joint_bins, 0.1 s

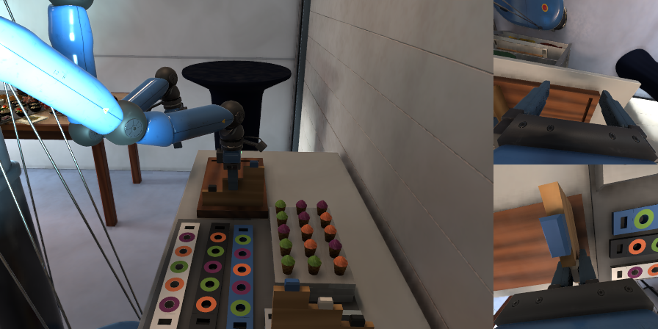R joints -46 39 49 -1 -87 -135, 488 193 104, 3 0 -100, 2 -100 0, 17. L joints 53 -9 124 7 -109 -51, 283 443 148, 15 0 -99, 0 100 1, 94. Torso joints 831. Base. Camera 534 -769 638, -1 90 -44, 100 1 1

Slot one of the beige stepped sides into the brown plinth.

128 128 127 128 128 128 97 128 128 128 128 128 128 255 128 128 128 128
